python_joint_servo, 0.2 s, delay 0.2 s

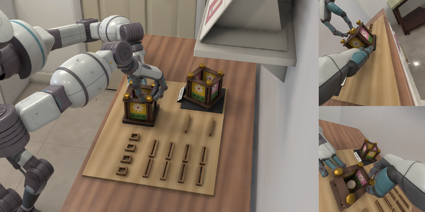R joints 143 15 -88 98 85 -63 39, 686 235 143, 0 1 -100, 64 77 1, 29, tips 21 33 153, 34 83 155, 9 82 154. L joints 15 70 37 130 90 -72 -22, 543 414 0, 17 7 -98, -66 75 -6, 37, tips 73 -128 92, 36 -179 117, 5 -192 123. Torso joints 284. Base. Camera 1351 -859 1114, -39 68 -62, 87 49 0
right.servo_j([2.487, 0.266, -1.543, 1.718, 1.478, -1.097, 0.674])
right.gripper.move(0.029)
right.move_thumb(0.021, 0.033, 0.153)
right.move_index(0.034, 0.083, 0.155)
right.move_middle(0.009, 0.082, 0.154)
left.servo_j([0.264, 1.219, 0.640, 2.273, 1.567, -1.254, -0.391])
left.gripper.move(0.037)
left.move_thumb(0.073, -0.128, 0.092)
left.move_index(0.036, -0.179, 0.117)
left.move_middle(0.005, -0.192, 0.123)
torso.move(0.284)
base.move(0.000, 0.000, 0.000)

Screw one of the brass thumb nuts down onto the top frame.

right.servo_j([2.424, 0.280, -1.486, 1.668, 1.604, -1.059, 0.358])
right.gripper.move(0.030)
left.servo_j([0.264, 1.267, 0.609, 2.270, 1.558, -1.258, -0.370])
left.gripper.move(0.034)
left.move_index(0.040, -0.177, 0.120)
left.move_middle(0.007, -0.188, 0.128)
